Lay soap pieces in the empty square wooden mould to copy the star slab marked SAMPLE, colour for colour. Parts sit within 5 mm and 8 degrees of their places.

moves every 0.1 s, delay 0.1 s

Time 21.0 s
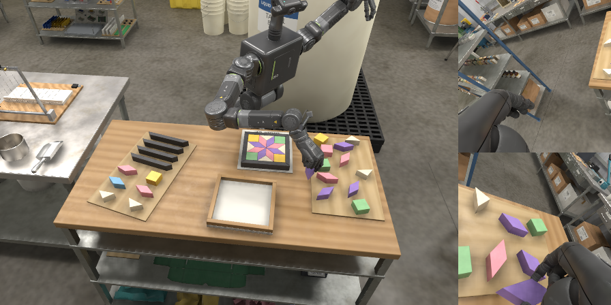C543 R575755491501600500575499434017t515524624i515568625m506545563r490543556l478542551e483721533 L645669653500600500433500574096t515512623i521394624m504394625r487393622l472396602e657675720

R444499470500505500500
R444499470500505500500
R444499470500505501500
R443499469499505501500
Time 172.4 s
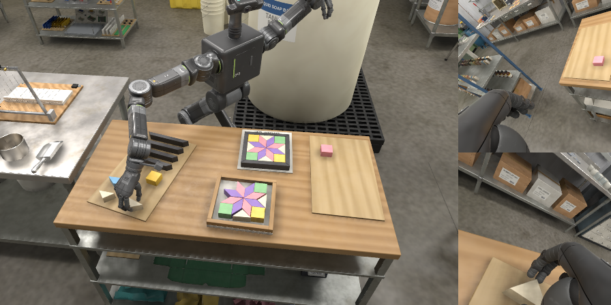C543 R405771460500600500450500413034t515522624i524571625m506571625r490540566l478539560e404713559 L598668658500600500433500574096t515512623i521394624m504394625r487393622l472396602e609675725

Rt500504499i500498499m500498499r500500499l501500499
R501499500t500506498i500499499m500498498r500500497l501500497
Rm500498499
Ri499497500m500496500r500500497l501500497
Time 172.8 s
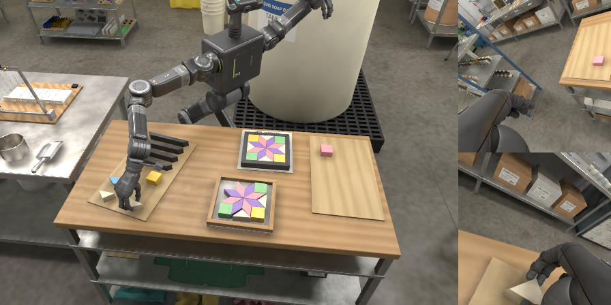C543 R404771460500600500450500413025t516527623i524567625m506567625r490540564l479539557e404713559 L598668658500600500433500574096t515512623i521394624m504394625r487393622l472396602e609675725

Rt500505500i499496500r500500497
Rm500496499r500500497l500500498
Ri500497499r500500497l500500498
Rl500501498
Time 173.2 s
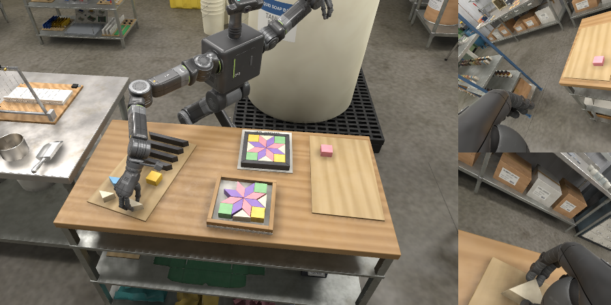C543 R404771460500600500450500413024t515527624i523566625m506566625r490540561l479539555e404713559 L598668658500600500433500574096t515512623i521394624m504394625r487393622l472396602e609675725

hold
R501493500r500501498l500501499
R501482500
R506468501
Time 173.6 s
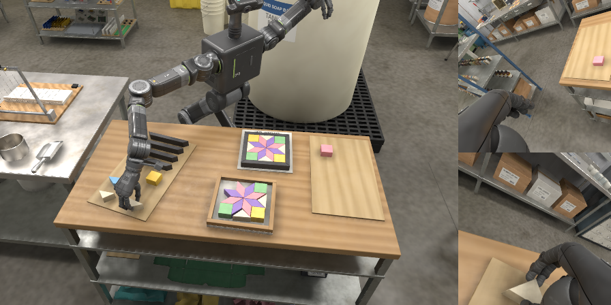C543 R404769460500600500450500413024t515527624i524566625m506566625r490540558l479540553e404713560 L598668658500600500433500574096t515512623i521394624m504394625r487393622l472396602e609675725

R516458503t500506498i499498500r499501499l500501499
R532461507500498500500
R547474510501496500500
R558487513501495500500
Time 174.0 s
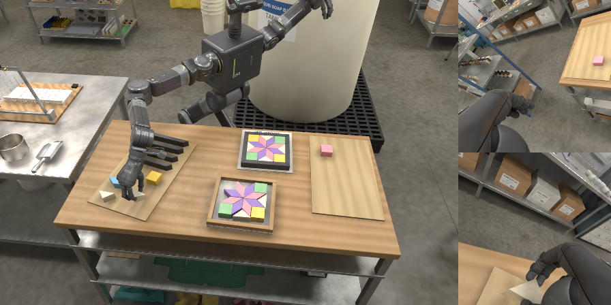C543 R412757462500600500451500413024t515527624i523566625m506567625r490541558l478541552e403712560 L598668658500600500433500574096t515512623i521394624m504394625r487393622l472396602e609675725

R562496513500494500500
R564499514500494500500
R563500514500494500500
R563499514500494500500
